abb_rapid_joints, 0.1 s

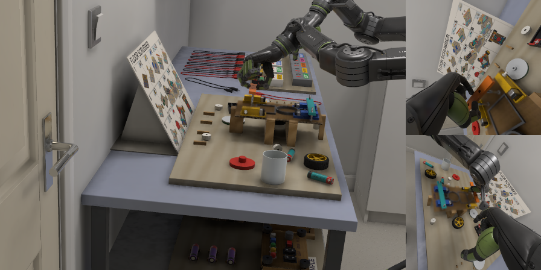R joints 65 57 -42 115 83 -83 7, 451 -206 1046, 0 0 -100, 71 70 0, 50, tips 15 3 125, 15 91 125, 6 44 74, -10 40 66, -22 39 59. L joints 79 0 -77 69 25 -98 48, 608 6 974, 10 47 -88, -99 6 -8, 8, tips 17 -30 107, 18 -60 108, 6 -45 63, -10 -43 56, -22 -42 51. Torso joints 409. Base. Camera 598 1779 1453, 8 -94 -34, -99 -10 6
T_ROB_R: MoveAbsJ [64.6,56.8,-42.2,115.4,83.5,-82.7,6.7], vmax, fine, tool0;
T_ROB_R: g_MoveTo 49.7;
T_ROB_R: Set_thumb [14.8,2.5,124.6];
T_ROB_R: Set_index [14.5,90.9,125.2];
T_ROB_R: Set_middle [6.2,43.6,73.8];
T_ROB_R: Set_ring [-9.8,40.2,65.7];
T_ROB_R: Set_little [-21.6,39.5,59.1];
T_ROB_L: MoveAbsJ [79.0,-0.4,-77.2,69.1,25.0,-97.9,48.3], vmax, fine, tool0;
T_ROB_L: g_MoveTo 8.0;
T_ROB_L: Set_thumb [17.4,-29.6,106.9];
T_ROB_L: Set_index [18.0,-60.3,108.3];
T_ROB_L: Set_middle [6.3,-44.8,62.8];
T_ROB_L: Set_ring [-10.4,-43.2,56.1];
T_ROB_L: Set_little [-21.9,-41.8,50.9];
Set_torso [408.6];
Set_base [0.0,0.0,0.0];

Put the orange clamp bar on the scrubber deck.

T_ROB_R: MoveAbsJ [64.7,56.7,-42.3,115.4,83.4,-82.7,6.7], vmax, fine, tool0;
T_ROB_R: g_MoveTo 49.8;
T_ROB_R: Set_thumb [15.1,2.1,124.5];
T_ROB_R: Set_index [14.6,91.6,125.1];
T_ROB_R: Set_middle [6.2,43.3,73.6];
T_ROB_R: Set_ring [-9.8,40.3,65.9];
T_ROB_R: Set_little [-21.6,38.7,58.3];
T_ROB_L: MoveAbsJ [78.2,-0.8,-77.5,69.1,24.6,-97.8,48.9], vmax, fine, tool0;
T_ROB_L: g_MoveTo 0.0;
T_ROB_L: Set_thumb [16.9,-31.7,105.2];
T_ROB_L: Set_index [18.8,-55.0,105.9];
T_ROB_L: Set_middle [6.3,-44.8,63.4];
T_ROB_L: Set_ring [-10.4,-43.2,57.1];
T_ROB_L: Set_little [-21.5,-41.7,51.1];
